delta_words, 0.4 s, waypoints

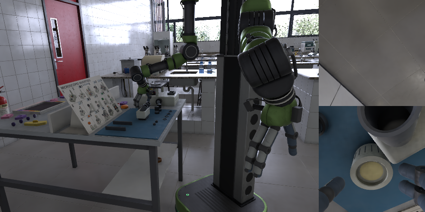R -128 374 1377, -15 98 15, -71 0 -71, 65, tips 0 -42 146, 12 40 146, -12 40 146. L 257 263 449, 0 100 0, 87 0 50, 126, tips 0 75 145, 12 -74 147, -12 -74 147. Base. Camera 438, -1 27 96, 100 4 0

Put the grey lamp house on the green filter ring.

R down 22 tipnear 1 close 15t500508500i500492500m500492500 L right 0 B500500500
